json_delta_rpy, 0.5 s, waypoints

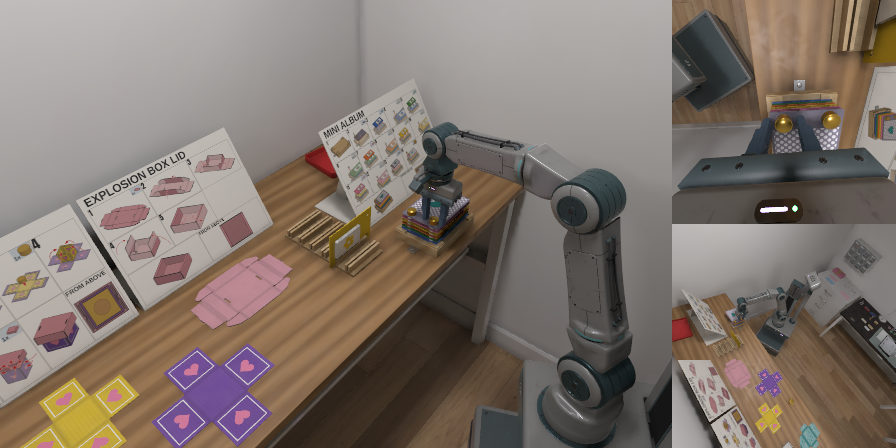R 434 -301 104, 0 0 -100, 91 -40 0, 36. Base. Camera 363 725 924, 24 -74 -63, -96 -27 -5

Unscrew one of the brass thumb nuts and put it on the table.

{"arm": {"position": {"x": -0.2, "y": -0.5, "z": 0.4}, "rotation": {"roll": 0.0, "pitch": 0.0, "yaw": 23.5}, "grip": 0.16}}
